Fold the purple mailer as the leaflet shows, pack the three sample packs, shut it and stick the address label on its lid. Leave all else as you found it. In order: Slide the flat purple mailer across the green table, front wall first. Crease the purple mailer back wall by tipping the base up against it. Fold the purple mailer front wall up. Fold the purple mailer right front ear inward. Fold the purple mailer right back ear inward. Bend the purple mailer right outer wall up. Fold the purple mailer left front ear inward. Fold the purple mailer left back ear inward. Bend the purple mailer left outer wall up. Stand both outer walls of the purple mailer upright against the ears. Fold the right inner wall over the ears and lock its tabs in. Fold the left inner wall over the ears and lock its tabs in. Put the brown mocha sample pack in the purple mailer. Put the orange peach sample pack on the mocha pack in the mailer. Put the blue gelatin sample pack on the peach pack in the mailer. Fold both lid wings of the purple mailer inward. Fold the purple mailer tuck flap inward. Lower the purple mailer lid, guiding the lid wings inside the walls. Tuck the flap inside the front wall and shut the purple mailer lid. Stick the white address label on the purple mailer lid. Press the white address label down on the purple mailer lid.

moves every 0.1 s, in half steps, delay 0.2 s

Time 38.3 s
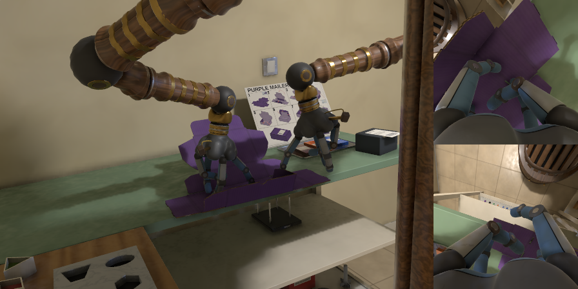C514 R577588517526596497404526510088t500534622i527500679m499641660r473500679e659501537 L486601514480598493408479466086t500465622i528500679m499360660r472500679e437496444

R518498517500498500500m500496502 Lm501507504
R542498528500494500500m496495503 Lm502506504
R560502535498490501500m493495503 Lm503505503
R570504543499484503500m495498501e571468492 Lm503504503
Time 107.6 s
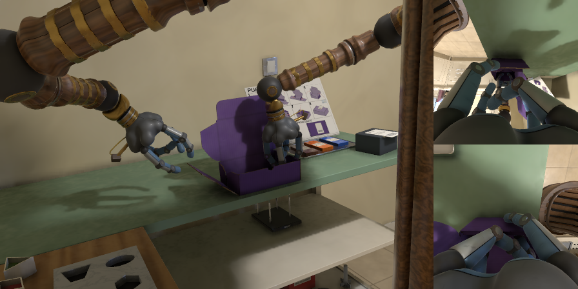C514 R554599554523597511466518408000t500540607i507500678m498528679r466497681e636493542 L462573513558577527421546540000t500465622i530500685m500450680r452500679e420494391

R501498497502500496500 Li488500496
Rt500497504i499501498m502499500r507504497 Li489500496
Rt500494504i502502499m503498499r512507495
Rt500491508i503503499m504498499r514508493
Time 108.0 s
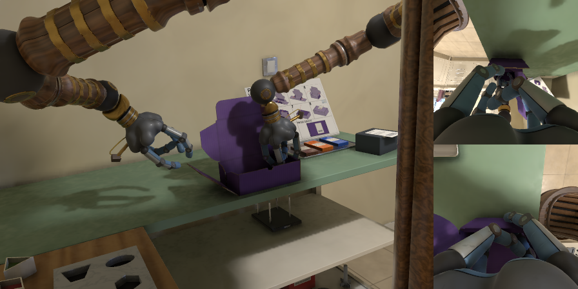C514 R553599554528595514467523408000t500536618i508499679m499528679r467497681e630492542 L462573513558577527421546540000t500465622i515500680m500453678r452500679e420494391

Rt500491508i508502501m502508499r497504498
Rt500494503i508502501m499508499r489498502
Rt500499498i508502501m498509500r487495504
Rt500506492i508502500m498507501r491496503
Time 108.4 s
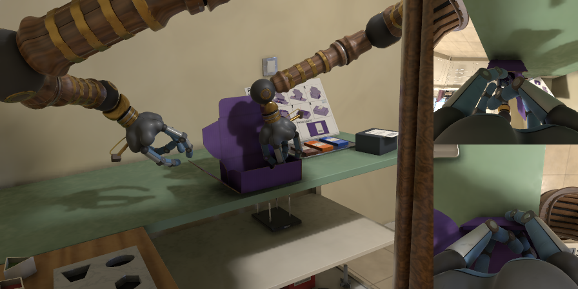C514 R553598554529595514467524409000t500529622i514499679m502528678r478505675e630492542 L462573513558577527421546540000t500465622i508500677m500453678r452500679e420494391

Rt500511491i504501499m499504502
Rt500509498i498499499m499502501r497499501
Rt500502504i495499499m500501500r497500500
Rt500498506i495500500r497500500
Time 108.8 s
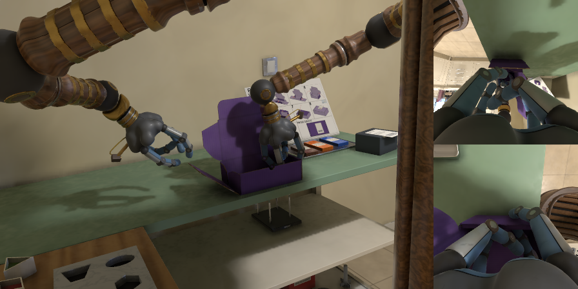C514 R553599554529595514467523409000t500533616i523501680m500538679r465500679e630492542 L462573513558577527421546540000t500466622i508500677m500453678r452500679e420494391

hold
Ri497500500
Ri497500499m500501500
Ri497500499
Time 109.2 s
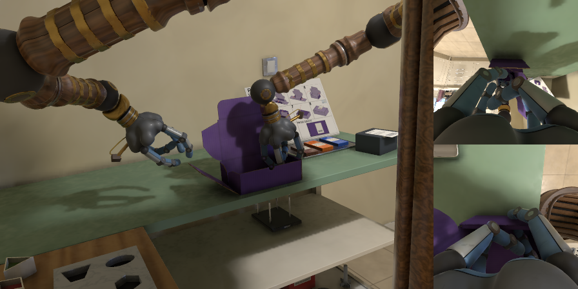C514 R553599554529595514467523409000t500535621i519500680m500539679r462500680e630492542 L462573513558577527421546540000t500465622i508500677m500453678r452500679e420494391

hold
Ri499500500
Ri501500500
R502494499
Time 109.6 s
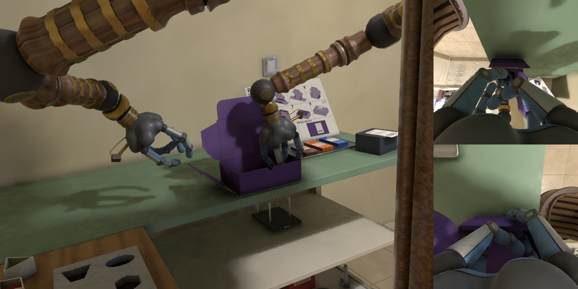C514 R553599554529595514467523409000t500535621i517500679m500540679r461500680e630492542 L462573513558577527421546540000t500466622i508500677m500453678r452500679e420494391

R503490501
R504484502498502504500
R504482502495502508500r499500499
R508488505492502517500e543500501
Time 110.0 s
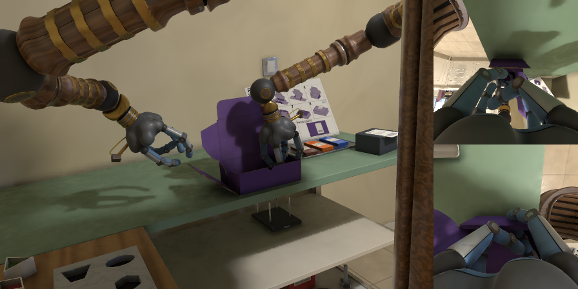C514 R553598554528595514467523409000t500535621i517500679m500540679r461500680e630492542 L462573513558577527421546540000t500465622i508500677m500453678r452500679e420494391

R509498503487502525500e563506498
R511504502489502524500e556514495
R508508502494500516500e538518492
R504510502497500509500e513516494
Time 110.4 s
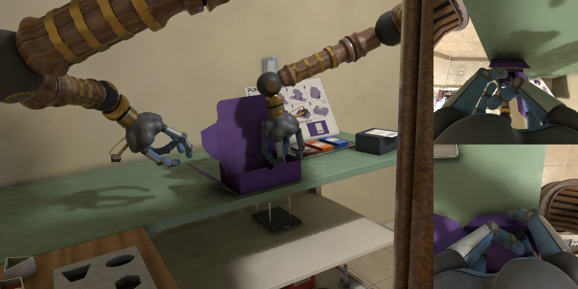C514 R554596555518598508463514408000t500535621i517500679m500540679r460500679e640491542 L462573513558576527421546540000t500465622i508500677m500453678r452500679e420494391

R500508500
R501504497
hold
Rt500499501
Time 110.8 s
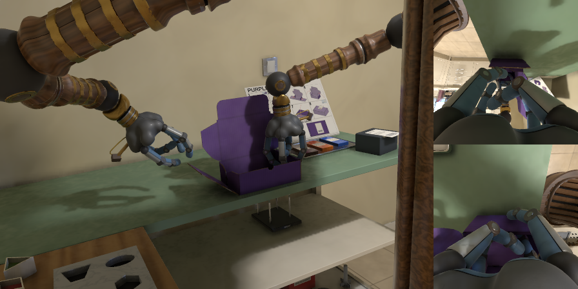C514 R554598555510599504462508408000t500535621i517500679m500540679r460500679e646494541 L462573513558577527421546540000t500465622i508500677m500453678r452500679e420494391

hold
Ri492500499m500492501r508500501
hold
Ri491500499m500491500r509500501
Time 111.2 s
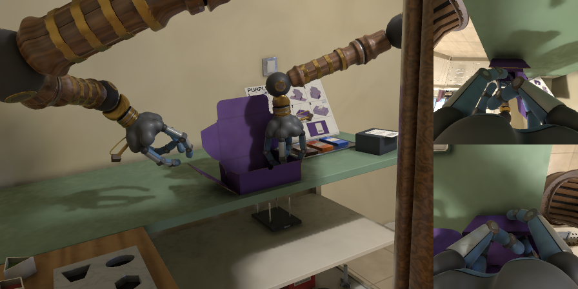C514 R554598555510599504462508408000t500534622i517500679m500540679r460500679e646494541 L462573513558577527421546540000t500465622i508500677m500453678r452500679e420494391

Rt500500501i495500499m500493499r508500499
Ri494501498
Rt500500502i492501496r503500499
Rt500499502i491502494r502500499
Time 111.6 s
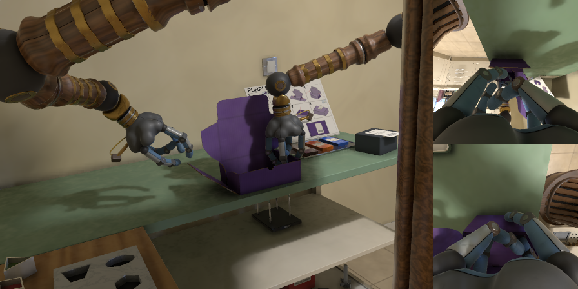C514 R554598555510599504462508408000t500534621i510499679m500530680r470500680e646494541 L462573513558577527421546540000t500466622i508500677m500453678r452500679e420494391

Rt500497499r503500499
Rt500495502m501498499r504500498
Rt500494503i491503494m501497499r505499498
hold
hold
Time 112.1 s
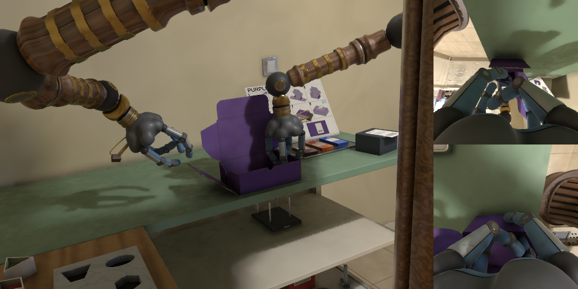C514 R554598555510599504462508408000t500532617i508499678m500528679r473500679e646494541 L462573513558577527421546540000t500465622i508500677m500453678r452500679e420494391

hold
L498512501501500497500
Rt500506505i499501500m501500500r500499500 L494530502503502493500
Rt500507503i499502500 L486554504505504490500e521554515
Rt500507500i498503499 L483570506507504486500e528564525
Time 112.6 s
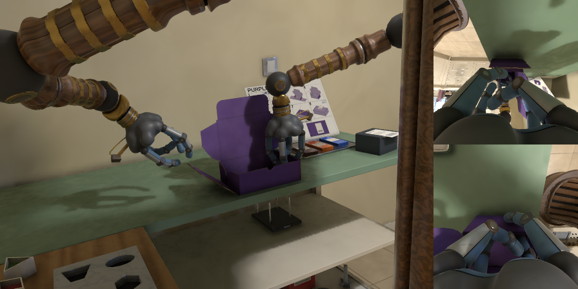C514 R554598555510599504462508408000t500530617i508499677m500527679r473500679e646494541 L462574513559576527421546541000t500465622i508500677m500453678r452500679e420496391

Rt500503498i497503498m502498498r500498500 L494572509507504486500
Rt500499500i496504498m502497498r500497500 L512562511506504491500
Rt500497503i495504497 L530544514502502496500
L540524515502500499500e512518523
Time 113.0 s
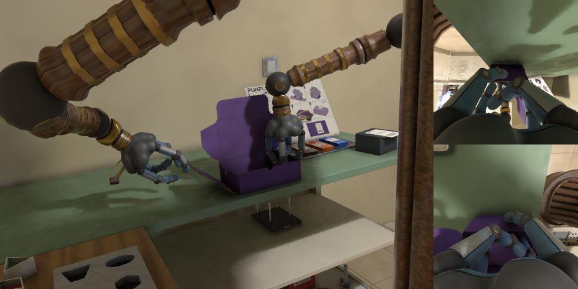C514 R554598555510599504462508408000t500538618i509499678m500528679r473500679e646494541 L459587514567568529428552545000t500466622i508500677m500453678r452500679e426508395

L542498513502500499500
L539476513
Rt500498502i499501500m500500501r501500500 L537468514502500499500
Rt500496502m500499501 L537466514501500497500
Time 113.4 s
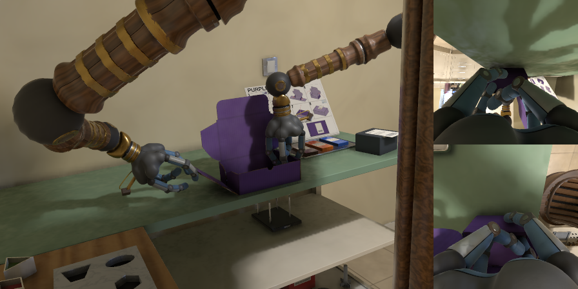C514 R554598555510599504462508408000t500536620i508499677m500527678r472500679e646494541 L466593518570566529430554547000t500465622i508500677m500453678r453500679e429514398

Rt500493505i497502499r502500500 L541472516501500497500e499494517
Rt500492506i496503498m501498500r502499499 L545478519e499492520
Rt500493505i495504497m502498500r503499499 L548482519e501496521
Rt500496503i494505496m502498499 L550486518e505500523
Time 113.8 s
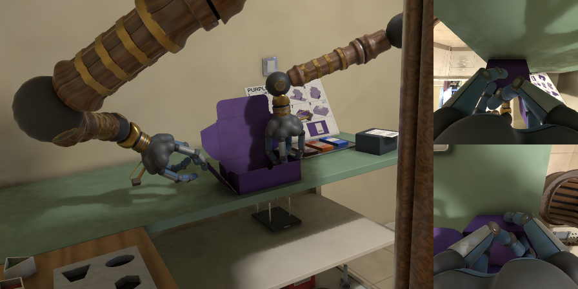C514 R554598555510599504462508408000t500533618i509499678m499527679r472500679e646494541 L474587521571564529431554547000t500466622i508500677m500453678r453500679e428513400

L550490518e505502523
L548496519e506504525
L546504516e509508525
Rt500508504i499501499m500500499r499500500 L540512515r500499501e512510523
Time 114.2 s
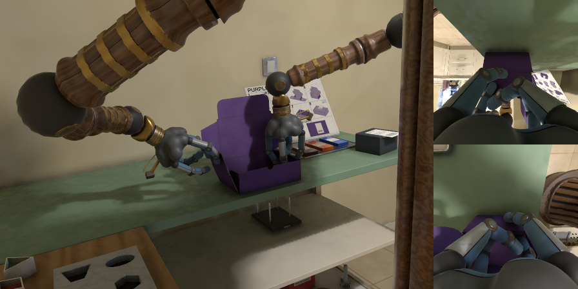C514 R554598555510599504462508408000t500528618i509499678m500527680r473500679e646494541 L483584525571564529431554548000t500465622i508500677m500453678r453500679e428512403

Rt500511501i498502499r499499500 L536518512e513512525
Rt500511499i496501498r499497499 L534520512499498503500
Rt500507495i495501497m501497498r499496499 L531520511499498506500
Rt500499500i494502497r500497499 L530518509498500508500m500499501r498500501
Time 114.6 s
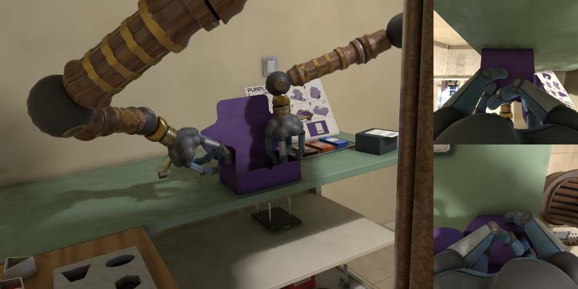C514 R554597555510599504462508408000t500536620i509500678m500528679r472501679e646494541 L492587529571564529431555548000t500465622i508500677m500453678r453500679e430513408

Rt500495504i493504497r501498500 L523512507493502519500r497502500
L514506503486502530500m500498502r496503500e481428562
L511500502485500536500m501497502r496503500
L508498502484500539500m502497502r498503500
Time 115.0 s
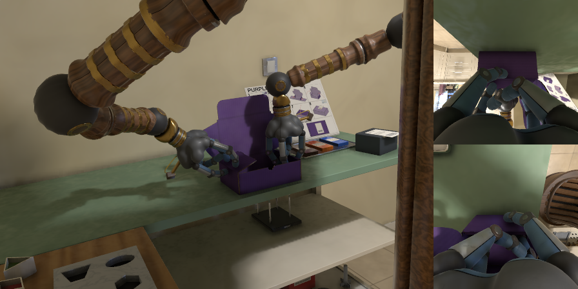C514 R554598555510599504462508408000t500539619i508498678m500527678r472499678e646494541 L497590531566569528427551546000t500465622i508500677m500454678r453499679e430512413

L508498502484500539500m503498501r501502500
L508498502486500537500m504500500r504501500e511418588
Rt500495502i500502499m501501502r502502500 L507502500485500536500m503502498r507499500
Rt500491508i500503498r503503500 L507506500485500536500m502505497r509497500
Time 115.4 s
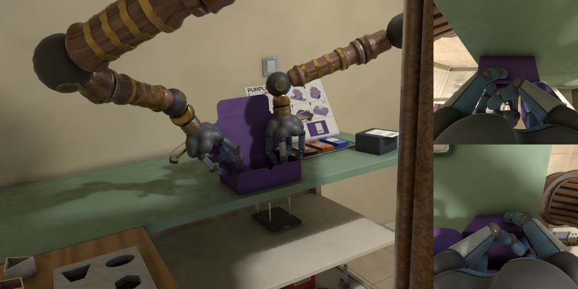C514 R554598555510599504462508408000t500537620i508499678m499527678r471499679e646494541 L498590531546587519416535541000t500465622i508500677m500451680r450502679e427493427

Rt500491508i500504498m502500502r504503500 L506510498485500536500m501506496r510497499
Rt500491508i497506497r502501500 L504512500483500537500m499507497r510498499
Rt500493505i495507497m500499500r500499500 L504516500485500536500m498507499r506501498e553464587
Rt500497503i492508496m499499498r499498500 L503518501486500533500
